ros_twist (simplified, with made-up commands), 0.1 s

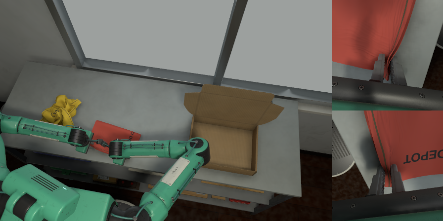R 425 -73 15, 17 -1 -98, 98 -11 17, 13. L 453 122 15, 17 -2 -98, -98 11 -18, 12. Base. Camera 5 -367 1457, 45 8 -89, 17 -98 0

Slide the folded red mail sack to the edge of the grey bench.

right_twist: {linear: {x: 0.000, y: 0.000, z: 0.000}, angular: {x: 0.00, y: 0.00, z: 0.00}}
right_gripper: {position: 0.007}
left_twist: {linear: {x: 0.019, y: 0.003, z: 0.010}, angular: {x: -0.05, y: -0.39, z: 0.00}}
left_gripper: {position: 0.006}
cmd_vel: {linear: {x: 0.000, y: 0.000}, angular: {z: 0.00}}
